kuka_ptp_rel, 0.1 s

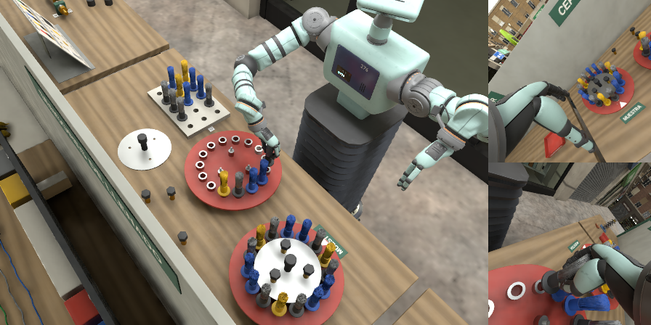R joints 57 30 -42 92 114 -96 -12, 440 -12 170, 0 0 -100, -17 99 0, 17, tips 11 26 104, 19 56 105, 5 56 104. L joints -5 102 47 109 133 -107 60, 360 422 459, 0 0 -100, -100 0 0, 81, tips 13 10 103, 18 -89 104, 3 -90 105. Torso joints 338. Base. Camera 1099 582 1291, -40 -44 -80, -78 63 4

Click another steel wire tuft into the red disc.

R: PTP_REL {A1 -1.04, A2 -0.46, A3 -0.20, A4 -0.56, A5 -1.14, A6 0.67, A7 -1.24}
R: GRIP(2.5)
